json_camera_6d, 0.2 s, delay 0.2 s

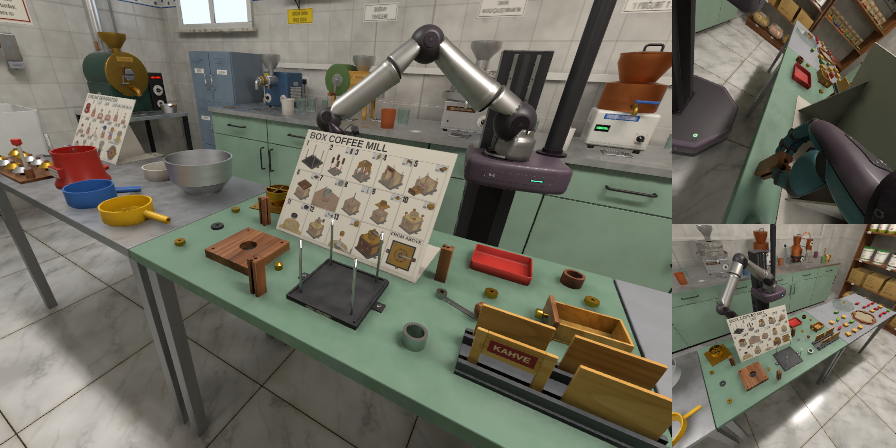R 64 -103 982, -4 89 45, 74 33 -59, 18, tips 15 30 124, 24 63 125, 6 64 125, -10 40 65, -21 39 58. Base. Camera 419, 4 -89 -45
{"arm": {"position": [0.064, -0.103, 0.982], "rotation": [0.668, -0.309, 0.676, 0.743, 0.325, -0.585], "gripper": 0.018, "thumb": [0.015, 0.030, 0.124], "index": [0.024, 0.063, 0.125], "middle": [0.006, 0.064, 0.125], "ring": [-0.010, 0.040, 0.065], "little": [-0.021, 0.039, 0.058]}, "base": [0.000, 0.000, 0.000]}

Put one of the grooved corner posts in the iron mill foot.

{"arm": {"position": [0.065, -0.131, 0.968], "rotation": [0.714, -0.290, 0.637, 0.699, 0.343, -0.627], "gripper": 0.003, "thumb": [0.017, 0.052, 0.117], "index": [0.021, 0.051, 0.122], "middle": [0.006, 0.053, 0.120], "ring": [-0.010, 0.040, 0.061], "little": [-0.020, 0.040, 0.055]}, "base": [0.000, 0.000, 0.000]}
